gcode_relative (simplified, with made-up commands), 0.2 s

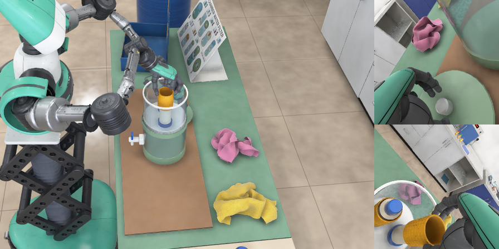R 457 -29 372, 1 -19 -98, 99 13 -1, 48, tips 15 14 124, 24 78 126, 6 78 125, -10 42 56, -22 42 51. L 515 207 54, 0 0 -100, -81 58 0, 46, tips 15 -16 124, 24 -78 126, 6 -77 125, -9 -40 65, -22 -40 59. Base. Camera 347 -1291 1536, 11 68 -72, 99 -10 5

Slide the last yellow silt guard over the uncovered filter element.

T1 G91 G1 X-0.5 Y-0.3 Z-24.5 A0.0 B0.0 C0.0 S33.9
T1 M100 (thumb) -0.1 -4.0 0.0
T1 M100 (index) 0.1 1.0 0.0
T1 M100 (middle) 0.0 1.1 -0.1
T2 G91 G1 X0.0 Y-0.1 Z-10.5 A0.0 B0.0 C0.0 S43.5
T2 M100 (thumb) 0.1 -0.3 0.0
